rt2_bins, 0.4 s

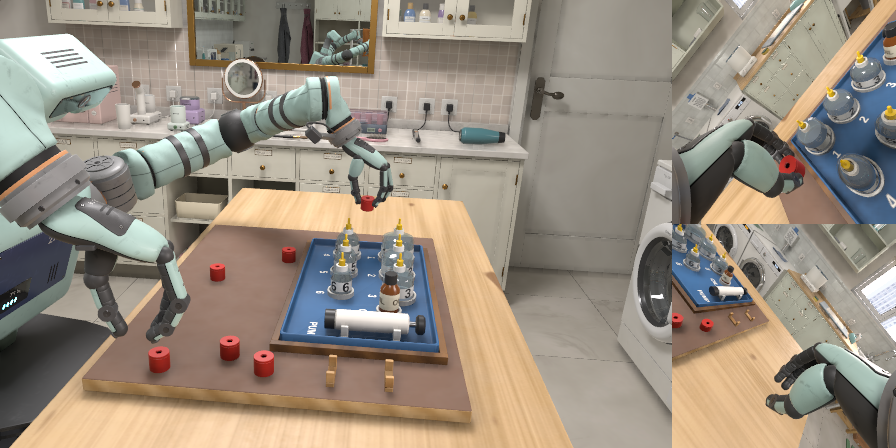R 524 -331 187, 0 0 -100, 97 25 0, 17, tips 12 25 104, 18 54 105, 3 54 105. L 641 287 126, -1 0 -100, -100 0 1, 18, tips 12 -22 104, 18 -52 105, 4 -53 105. Base. Camera 750 -708 425, -16 93 -33, 98 18 4

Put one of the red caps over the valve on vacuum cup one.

0 128 127 128 128 128 128 202 128 128 128 128 128 128 128 128 128 171 99 138 128 128 128 244 128 128 128 128 128 128 128 128 128 128 128 128
